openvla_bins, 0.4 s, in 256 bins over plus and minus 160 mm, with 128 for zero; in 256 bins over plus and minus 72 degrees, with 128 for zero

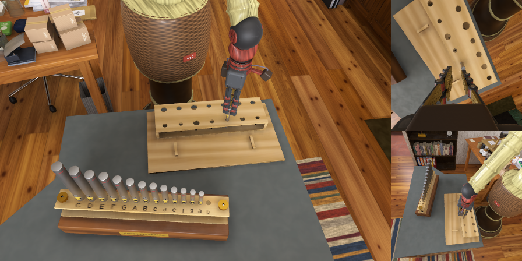R 118 -82 924, -3 59 81, 32 -76 57, 25. Camera 860, 2 -59 -81

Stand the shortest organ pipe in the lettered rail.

132 120 140 128 129 130 49
